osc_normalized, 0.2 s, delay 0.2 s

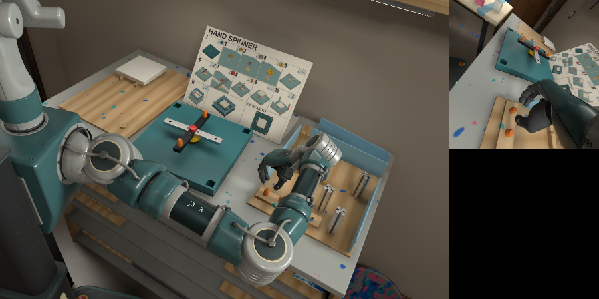R 324 -503 929, 0 0 -100, 58 82 0, 26, tips 14 26 125, 24 67 125, 7 66 125, -10 40 66, -21 39 60. Base. Camera -406 -443 1708, 72 9 -68, 20 -98 9

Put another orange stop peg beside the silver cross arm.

[0.001, 0.002, 0.000, 0.000, 0.000, 0.000, 0.46, 0.000, 0.000, 0.000, 0.000, 0.000, 0.000, 0.000, 0.000, 0.000, 0.000, 0.000, 0.000, 0.000, 0.000, 0.000, 0.000, 0.000, 0.000]
